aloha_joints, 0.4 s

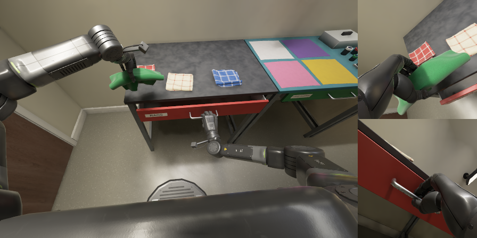R joints 31 38 -87 85 -64 -65 126, 498 -188 755, 77 -1 -64, 64 1 77, 0, tips 15 40 124, 22 53 126, 5 52 125, -13 57 121, -28 55 109. L joints 88 37 -87 92 55 -70 61, 589 153 1014, 2 0 -100, -100 0 -2, 46, tips 17 -12 125, 20 -74 126, 4 -72 126, -12 -70 122, -28 -65 110. Torso joints 334. Base. Head -5 56. Camera 73 -6 1413, 54 -5 -84, -9 -100 0
[1.539, 0.644, -1.523, 1.609, 0.961, -1.228, 1.058, 0.47, 0.017, -0.012, 0.125, 0.020, -0.074, 0.126, 0.004, -0.072, 0.126, -0.012, -0.070, 0.122, -0.028, -0.065, 0.110, 0.548, 0.666, -1.513, 1.487, -1.117, -1.135, 2.195, 0.00, 0.015, 0.040, 0.124, 0.022, 0.053, 0.126, 0.005, 0.052, 0.125, -0.013, 0.057, 0.121, -0.028, 0.055, 0.109, 0.334, 0.000, 0.000, 0.000, -0.087, 0.976]

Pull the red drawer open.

[1.544, 0.645, -1.520, 1.610, 0.967, -1.233, 1.055, 0.32, 0.019, -0.058, 0.111, 0.020, -0.048, 0.118, 0.004, -0.057, 0.121, -0.012, -0.065, 0.120, -0.028, -0.064, 0.110, 0.494, 0.719, -1.552, 1.601, -1.148, -1.227, 2.183, 0.00, 0.020, 0.073, 0.105, 0.019, 0.033, 0.116, 0.005, 0.045, 0.121, -0.012, 0.053, 0.120, -0.026, 0.051, 0.108, 0.334, 0.000, 0.000, 0.000, -0.085, 0.976]
